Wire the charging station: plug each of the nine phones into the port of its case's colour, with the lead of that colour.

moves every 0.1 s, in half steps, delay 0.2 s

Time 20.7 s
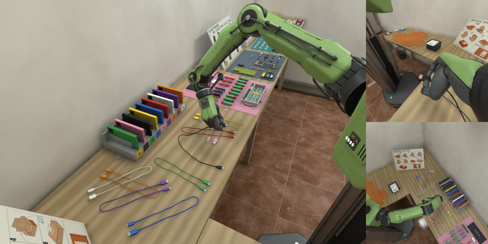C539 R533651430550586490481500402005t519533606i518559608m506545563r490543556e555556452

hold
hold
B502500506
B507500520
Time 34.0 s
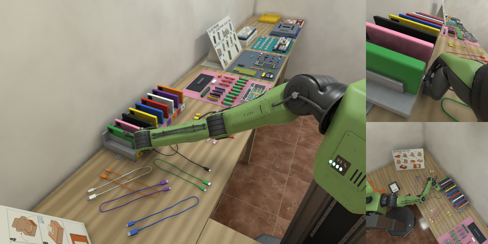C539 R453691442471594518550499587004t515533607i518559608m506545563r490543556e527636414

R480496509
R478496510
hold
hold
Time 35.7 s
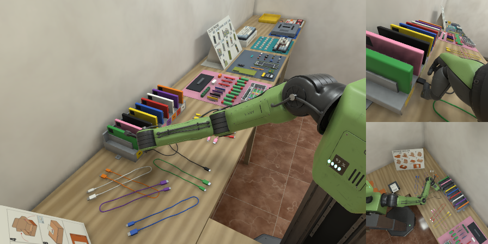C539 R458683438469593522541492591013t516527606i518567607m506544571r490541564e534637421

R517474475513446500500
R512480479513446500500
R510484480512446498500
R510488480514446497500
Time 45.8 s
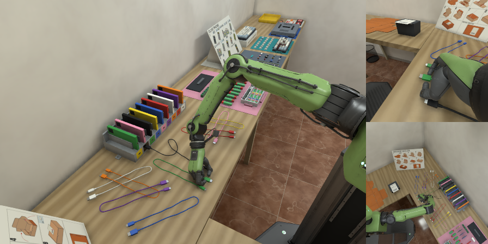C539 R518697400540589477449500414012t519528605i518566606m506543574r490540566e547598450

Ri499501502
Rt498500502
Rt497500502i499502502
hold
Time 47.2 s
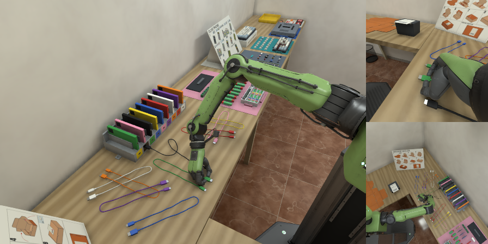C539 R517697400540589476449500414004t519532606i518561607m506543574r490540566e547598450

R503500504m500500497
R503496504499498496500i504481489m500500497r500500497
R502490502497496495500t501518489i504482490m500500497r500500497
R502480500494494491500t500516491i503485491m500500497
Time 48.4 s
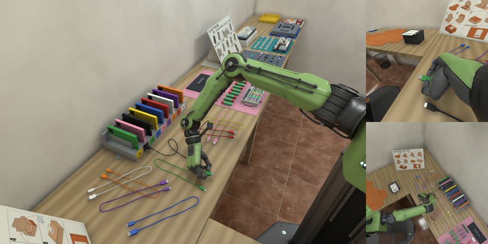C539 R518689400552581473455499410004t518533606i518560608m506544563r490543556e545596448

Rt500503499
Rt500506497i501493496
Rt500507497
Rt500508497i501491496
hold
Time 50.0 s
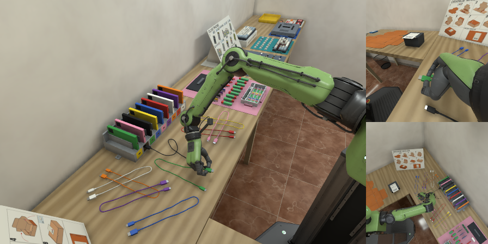C539 R518682400552581473455499410004t518533606i518560608m506545562r490543556e545590448

hold
hold
hold
B504500496
B517500484
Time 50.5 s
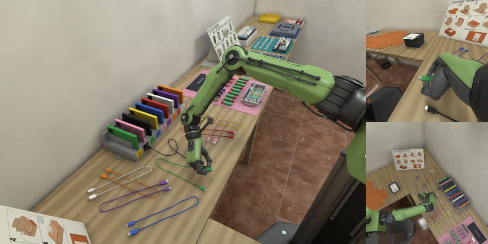C539 R518682400552581473455499411004t518533606i518560608m506545562r490543556e545590448

B533499468
B544498457
R494504499 B544498457
B534499468
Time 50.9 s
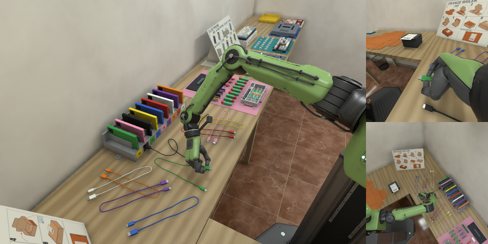C539 R512682404550581469448499414004t518533606i518560608m506545562r490543556e542589450

R505498503 B517500485
R506496500500500500500
R506496498
hold
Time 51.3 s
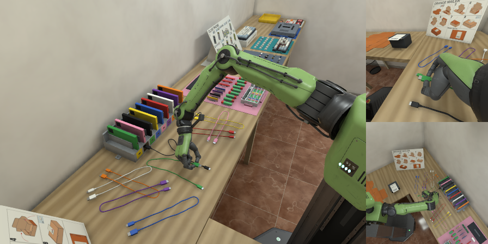C539 R506683407548581466443499418004t518533606i518560608m506545562r490543556e540590451

hold
hold
hold
hold
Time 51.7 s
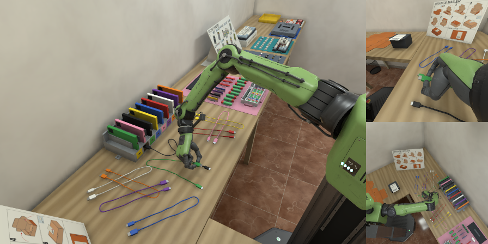C539 R507683407548581467444499417004t518533606i518560608m506545562r490543556e540589450

R492478507490506497500
R481458517479512495500
R469434534469520490500
R463422545464528487500t501510495i502490494
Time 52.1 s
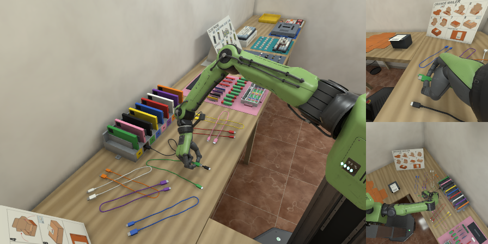C539 R506680407548579462441497419004t518533606i518560608m506545562r490543556e542591452

R449426554466538487500t502512495i503488493
R439446551475544488500t502514493i503487491
R427492517494548496500t502516492i503485490
R423536478514548504500t501517491i501483489
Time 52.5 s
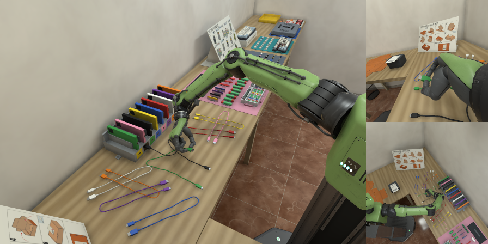C539 R496665416542564435424485436004t519533606i520560608m506545562r490543556e551599457

R424558459525548510500t501518490
R429558459530548513500
R436550467532548512500
R445542475532548512500
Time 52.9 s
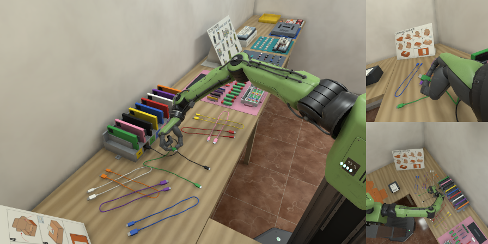C539 R480671412517570431408487463004t520533607i518559608m506545562r490543556e553602458

R454532484532548512500
R467522490532548512500
R478512497532548512500
R491502503531548510500t500517491i503484490
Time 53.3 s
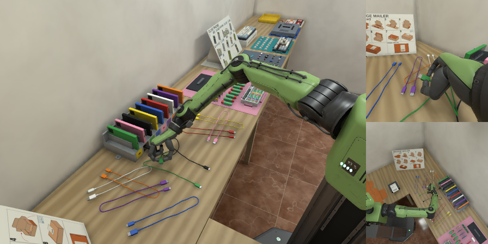C539 R469680409490584447402484492004t520533607i518559608m506545562r490543556e553602458

R502492512531548510500t500512494i502488493
R515482518531548510500
R528474524530548508500t500514493i503487492
R538464529530548508500t500516491i503485491
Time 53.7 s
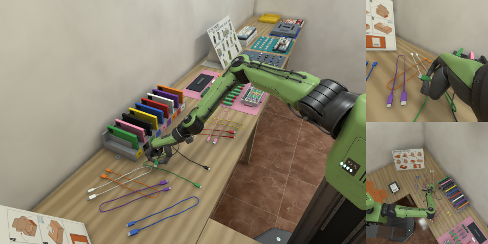C539 R467680411470591473405475521004t520533607i518559608m506545562r490543556e554604458

R552456533531548510500t501517490i502483489
R563450535530548508500t502518490i498483488
R574444538530548508500
R578440541526548508500t502518489
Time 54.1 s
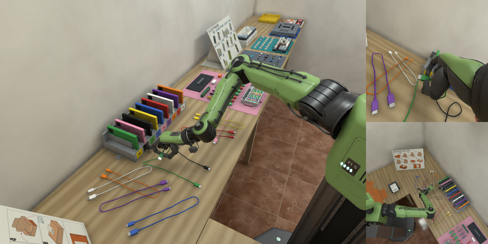C539 R477671419459591508421461547004t519533607i519560608m506545562r490543556e554604458

R552454541508550512500
R521476541489548518500
R495500540476546523500
R481512536472544523500t501517491i503484490
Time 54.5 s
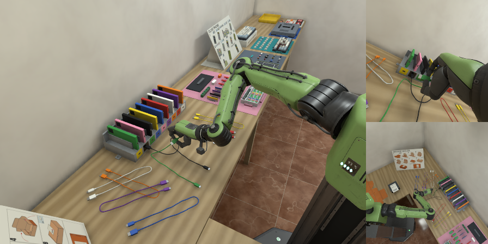C539 R487662426459587528441452565004t520533607i519560608m506545562r490543556e557611458

R476520529470544523500t500512494i502488493
R476522528470544523500t500509495i502491495r500501499
R479526526471544521500t500511494i502489494
R481528524472546518500t500508496i501492495
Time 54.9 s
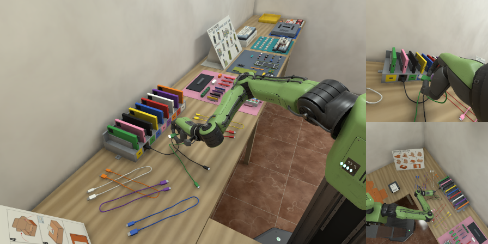C539 R483664433453585524473461588004t520533607i519559608m506545562r490543556e560626454

R481530524473550514500i501492495
R481534524476552510500r500499501
R479544524476550510500
R477554525477550508500t500510495i502490495
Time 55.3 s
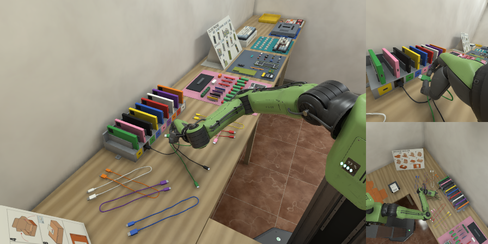C539 R479672438452585524514480597004t520533607i518560608m506545562r490544555e558640444

R478560527479546507500i502491495
R479560524482542504500t500511494i502489494
R485550518487532500500t500513493i501487493
R493534509491524499500t501515492i502486491
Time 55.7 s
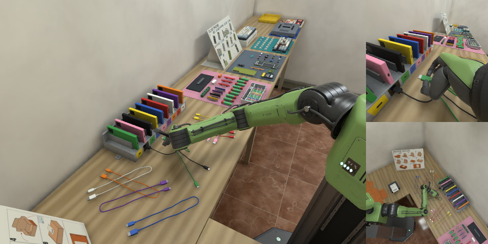C539 R474684444457586527546496589004t520533607i519560608m506545562r490543556e552647433

R497518503496514499500t501514492i503487492
Rt500509495i502491495r500501499
Rt499508496i501492495
hold
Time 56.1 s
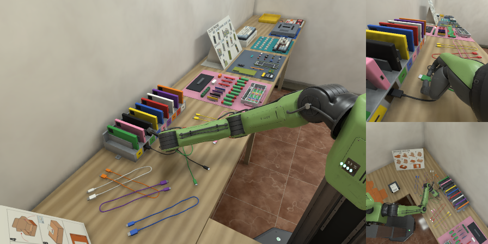C539 R473689445460588527556500583004t520533607i520560608m506545562r490543556e549649429

Rt500508496r500500501
hold
hold
hold
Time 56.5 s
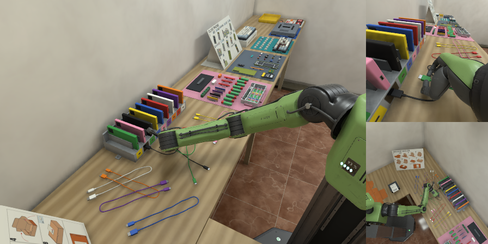C539 R473689445460588527556500583004t519533607i518560607m506545562r490544555e549649429

R500500500500500500500
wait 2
R487504506500494500500
R476508515499488503500
R467510522499486503500
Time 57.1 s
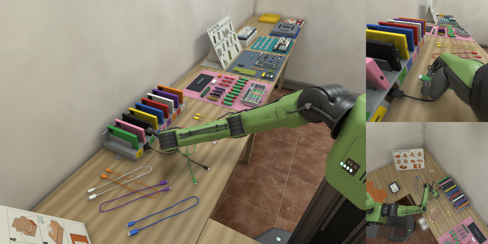C539 R472689445460588527555500584004t520533607i518560607m506545562r490544556e548649429

R467508520499486503500
R470504517498490501500
R477502514
R482500510498498501500
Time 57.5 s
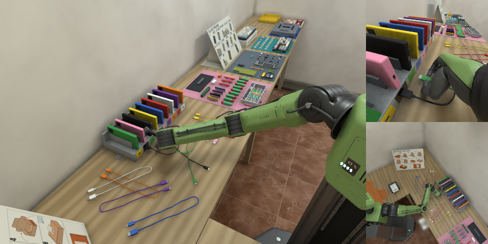C539 R465691449457587522547501588004t520533607i518560607m506545562r490544556e547647429

R487500506
R493500505
R495500504499500498500
R495498504
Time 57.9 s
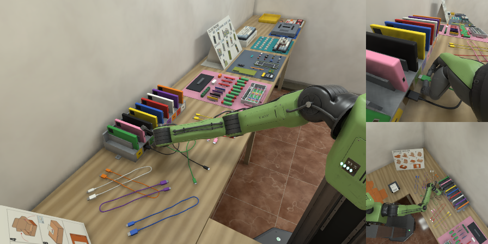C539 R462691451456588521546502589004t520533607i518560607m506545562r490544556e545647428

R494498502
Rt500510496i502491496
R496500501t500511495i502489495
Rt501513493i503488493
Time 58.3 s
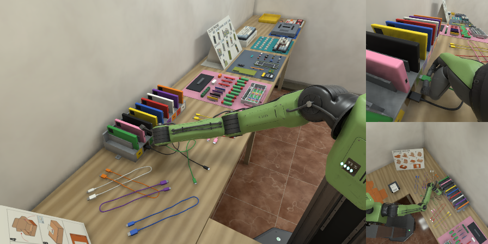C539 R462691452457588520546502589004t519533607i518560607m506545562r490544556e544646427

Rt501515492i502486491
Rt501516491i502484490
Rt502517491i498482488
R496498495t504517491
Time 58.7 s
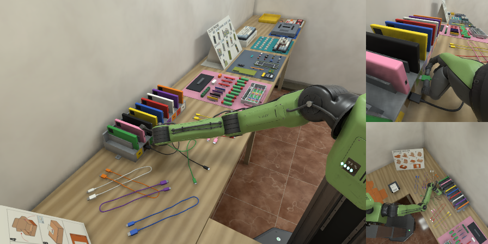C539 R462691452457588520547502588003t517534606i527560608m506545562r490544556e544646427

R499500496500500500500t505516492i500483489
R500500500t504512494i502487493r500500499
Rt502508496i501491495m500500499
R501500502
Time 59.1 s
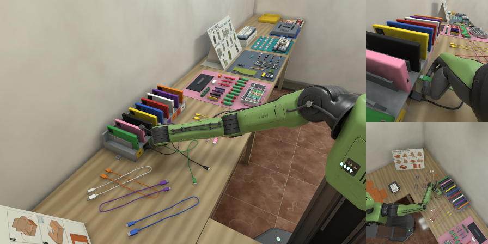C539 R461691451457588520546503589004t518534607i519560608m506545562r490544556e544646427

hold
R501500502m500500501
Rt502511495i502490495r500500501
R498502501t502512494i502489494
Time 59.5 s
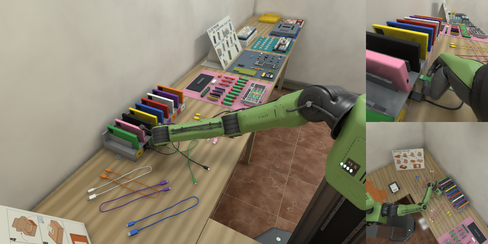C539 R461691452457588520546502589004t519533607i518560608m506545562r490544555e544646427

R496502501498502501500
R496502501498504501500t503515492i503487492
R494500502t503517491i503484491
R491500505497502499500t503520489i503482489
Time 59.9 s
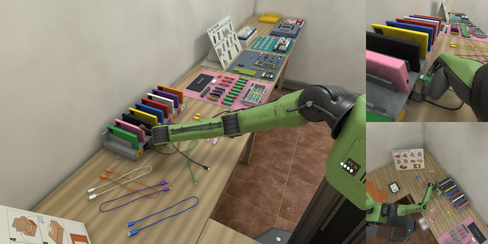C539 R461691452457588520547503588004t519533607i519560608m506545563r490544556e543646427

R491498503t504521488i502479486
Rt505523486i503478484
Rt506524485
hold
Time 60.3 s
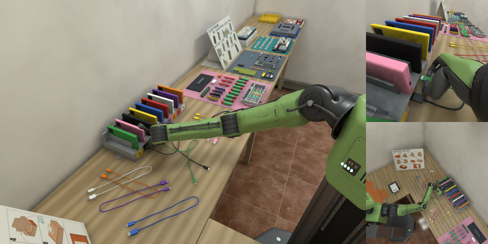C539 R461691452458588520548503587004t517533607i518560608m506545563r490544556e542646426

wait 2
R493500505500498500500
R490498508500496500500
R488498508
R486498509
